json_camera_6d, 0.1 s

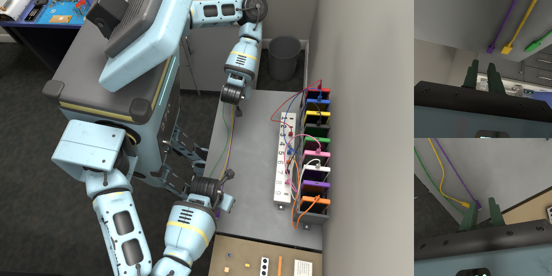R 54 229 952, 28 41 87, 85 31 -42, 23. L 146 -212 1211, 26 -26 93, -97 -10 24, 19. Base. Camera 1025, -16 -47 -87
{"right": {"position": [0.054, 0.229, 0.952], "rotation": [0.439, -0.859, 0.262, 0.854, 0.308, -0.419], "gripper": 0.023}, "left": {"position": [0.146, -0.212, 1.211], "rotation": [-0.032, 0.961, 0.275, -0.966, -0.100, 0.240], "gripper": 0.019}, "base": [0.000, 0.000, 0.000]}

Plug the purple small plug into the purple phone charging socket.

{"right": {"position": [0.038, 0.245, 0.953], "rotation": [0.319, -0.876, 0.361, 0.924, 0.202, -0.325], "gripper": 0.023}, "left": {"position": [0.142, -0.212, 1.216], "rotation": [-0.006, 0.925, 0.379, -0.967, -0.103, 0.235], "gripper": 0.019}, "base": [0.000, 0.000, 0.000]}
